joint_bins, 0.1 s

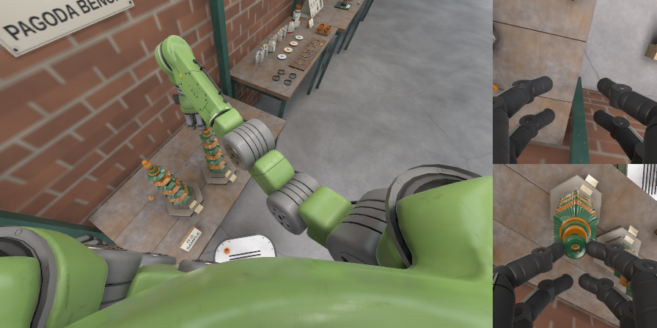R joints -32 45 48 19 123 144 -20, 578 110 419, 0 0 -100, -100 9 0, 18, tips 18 -16 147, 18 18 147, -18 11 145, -18 -10 145. L joints 74 -50 95 64 54 -140 -50, 168 503 279, 1 0 -100, -87 49 -1, 42, tips 18 29 147, 18 -29 147, -18 -28 147, -18 28 146. Torso joints 782. Base. Camera 96 -8 912, 48 -7 -87, -15 -99 0

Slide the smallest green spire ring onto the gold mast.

128 126 126 131 130 126 130 7 128 127 128 128 128 128 128 129 129 128 126 129 128 128 128 128 128 128 128 86 128 128 128 128 128 128 128 128 128 128 128 128 128 128 128 128
